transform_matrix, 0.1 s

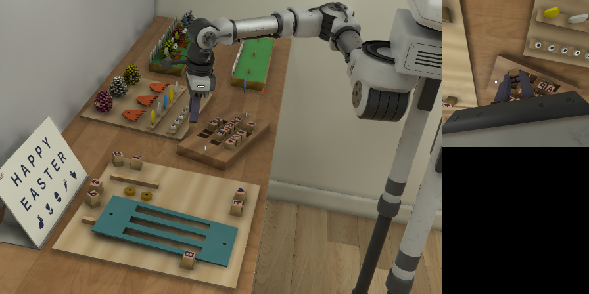R 672 -178 901, 1 1 -100, 30 -95 0, 20. Base. Camera 466 1363 1661, 7 -88 -48, -98 -15 13
matrix: 0.952 0.305 0.006 0.672 0.305 -0.952 0.005 -0.178 0.008 -0.003 -1.000 0.901; gripper: 0.020
base: 0.000 0.000 0.000

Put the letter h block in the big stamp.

matrix: 0.832 0.555 -0.003 0.653 0.555 -0.832 -0.003 -0.218 -0.004 0.001 -1.000 0.902; gripper: 0.010
